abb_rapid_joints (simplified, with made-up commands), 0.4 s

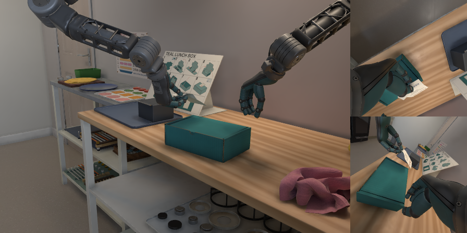R joints -24 63 -100 114 -81 -60 100, -114 -193 992, 0 0 -100, 78 62 0, 25, tips 15 27 125, 21 66 125, 4 67 125, -12 67 122. L joints -29 42 -92 110 -71 -60 -100, -48 40 1026, 74 -61 -27, 21 -18 96, 0, tips 16 -40 124, 22 -51 125, 4 -51 125, -12 -47 122. Torso joints 746. Base. Camera -1119 -41 1250, 96 9 -27, 9 -100 0
T_ROB_R: MoveAbsJ [-23.9,62.8,-100.1,114.3,-81.3,-60.0,100.3], v10, fine, tool0;
T_ROB_R: g_MoveTo 24.6;
T_ROB_R: Set_thumb [14.9,26.8,124.7];
T_ROB_R: Set_index [21.1,66.3,125.3];
T_ROB_R: Set_middle [4.0,66.5,125.2];
T_ROB_R: Set_ring [-12.2,67.2,122.0];
T_ROB_L: MoveAbsJ [-29.5,42.1,-92.3,110.2,-71.3,-60.2,-100.0], v10, fine, tool0;
T_ROB_L: g_MoveTo 0.0;
T_ROB_L: Set_thumb [15.6,-39.9,123.8];
T_ROB_L: Set_index [21.7,-50.6,125.2];
T_ROB_L: Set_middle [4.5,-51.4,125.1];
T_ROB_L: Set_ring [-12.4,-47.3,121.8];
Set_torso [745.8];
Set_base [0.0,0.0,0.0];

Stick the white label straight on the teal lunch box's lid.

T_ROB_R: MoveAbsJ [-22.5,59.8,-98.7,114.6,-77.3,-57.8,95.1], v80, fine, tool0;
T_ROB_R: g_MoveTo 24.5;
T_ROB_R: Set_index [21.1,66.2,125.3];
T_ROB_R: Set_middle [4.0,66.8,125.4];
T_ROB_R: Set_ring [-12.2,67.1,122.0];
T_ROB_L: MoveAbsJ [-34.0,25.9,-95.1,92.1,-75.6,-66.0,-95.3], v300, fine, tool0;
T_ROB_L: g_MoveTo 0.6;
T_ROB_L: Set_thumb [16.3,-50.5,119.9];
T_ROB_L: Set_index [20.2,-44.5,123.0];
T_ROB_L: Set_middle [4.2,-48.2,123.5];
T_ROB_L: Set_ring [-12.4,-47.2,121.8];
Set_base [-0.1,-0.1,0.0];
